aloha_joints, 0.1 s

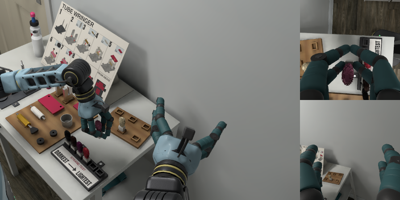R joints 34 67 1 137 76 -47 119, 471 -168 491, 78 62 -7, 61 -78 -13, 112, tips 19 -66 131, 19 66 131, -19 66 131, -19 -66 131. L joints 34 49 -32 121 -106 90 -115, 437 150 149, 14 -40 -91, -96 -26 -4, 0, tips 19 7 130, 19 -7 130, -19 -16 131, -19 13 131. Torso joints 735. Base. Camera 123 -477 980, 45 56 -69, 83 -56 8
[0.591, 0.858, -0.556, 2.114, -1.855, 1.573, -2.004, 0.00, 0.019, 0.007, 0.130, 0.019, -0.007, 0.130, -0.019, -0.016, 0.131, -0.019, 0.013, 0.131, 0.594, 1.163, 0.022, 2.385, 1.334, -0.825, 2.077, 1.00, 0.019, -0.066, 0.131, 0.019, 0.066, 0.131, -0.019, 0.066, 0.131, -0.019, -0.066, 0.131, 0.735, 0.000, 0.000, 0.000]

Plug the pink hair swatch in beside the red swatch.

[0.505, 0.840, -0.595, 2.228, -1.930, 1.539, -1.936, 0.00, 0.019, 0.004, 0.130, 0.019, -0.004, 0.129, -0.019, -0.011, 0.130, -0.019, 0.007, 0.129, 0.593, 1.163, 0.021, 2.386, 1.331, -0.825, 2.078, 1.00, 0.019, -0.066, 0.131, 0.019, 0.066, 0.131, -0.019, 0.066, 0.131, -0.019, -0.066, 0.131, 0.735, 0.000, 0.000, 0.000]
